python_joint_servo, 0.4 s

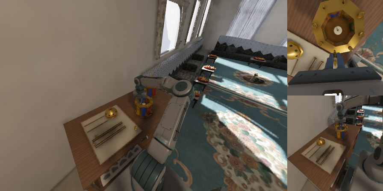R joints -98 -60 -105 96 -60 75 58, 482 -302 211, -1 0 -100, -79 -61 1, 11. Torso joints 531. Base. Camera -13 121 795, 58 -54 -61, -68 -74 1
arm.servo_j([-1.706, -1.046, -1.826, 1.680, -1.040, 1.305, 1.013])
arm.gripper.move(0.011)
torso.move(0.531)
base.move(0.000, 0.000, 0.000)

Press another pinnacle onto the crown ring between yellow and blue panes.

arm.servo_j([-1.715, -1.068, -1.855, 1.694, -1.065, 1.271, 1.028])
arm.gripper.move(0.000)
